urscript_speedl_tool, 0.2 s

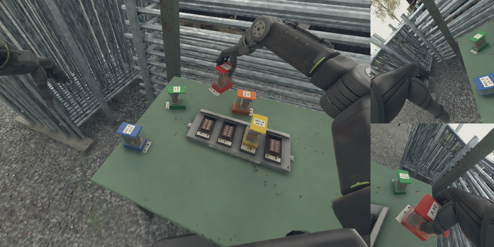R 162 354 574, -5 100 -4, -64 0 77, 45, tips 14 11 105, 17 69 105, 3 68 105, -10 68 102, -23 67 91. L -330 259 326, 0 100 0, 12 0 -99, 81, tips 13 10 103, 18 -89 104, 3 -90 105, -11 -90 102, -24 -88 86. Base. Camera 556, 0 77 64, 100 0 0

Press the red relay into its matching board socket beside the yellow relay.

speedl(in_tool([0.173, -0.210, -0.026, 0.04, 0.03, -0.65]), a=5) # right
rq_move(160) # right
set_thumb([0.000, 0.000, 0.000]) # right
set_index([0.000, 0.000, 0.000]) # right
set_middle([0.000, 0.000, 0.000]) # right
set_ring([0.000, 0.000, 0.000]) # right
set_little([0.000, 0.000, 0.000]) # right
speedl(in_tool([0.000, 0.000, 0.000, 0.00, 0.00, 0.00]), a=5) # left
rq_move(0) # left
set_thumb([0.000, 0.000, 0.000]) # left
set_index([0.000, 0.000, 0.000]) # left
set_middle([0.000, 0.000, 0.000]) # left
set_ring([0.000, 0.000, 0.000]) # left
set_little([0.000, 0.000, 0.000]) # left
set_base([0.000, 0.000, 0.00])
